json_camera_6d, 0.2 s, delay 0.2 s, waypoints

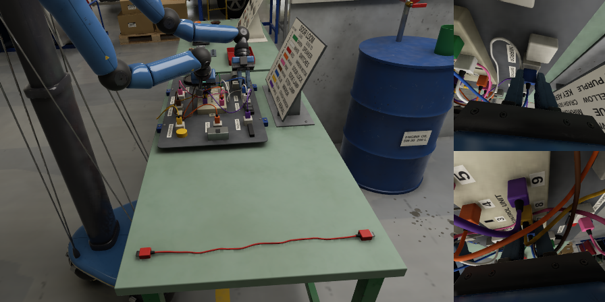R -92 -257 1365, 1 35 94, -100 6 -2, 23. L 76 -284 1396, 7 100 -5, 100 -7 2, 23. Base. Camera 634, -4 -82 -56
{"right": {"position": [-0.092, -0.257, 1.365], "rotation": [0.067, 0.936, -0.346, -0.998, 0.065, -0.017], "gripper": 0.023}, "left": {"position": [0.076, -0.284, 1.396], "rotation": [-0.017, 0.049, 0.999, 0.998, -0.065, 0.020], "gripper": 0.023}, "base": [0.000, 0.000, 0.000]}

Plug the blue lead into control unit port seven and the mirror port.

{"right": {"position": [-0.092, -0.248, 1.372], "rotation": [0.061, 0.931, -0.360, -0.998, 0.061, -0.013], "gripper": 0.000}, "left": {"position": [0.076, -0.283, 1.397], "rotation": [-0.015, 0.046, 0.999, 0.998, -0.066, 0.018], "gripper": 0.000}, "base": [0.000, 0.000, 0.000]}
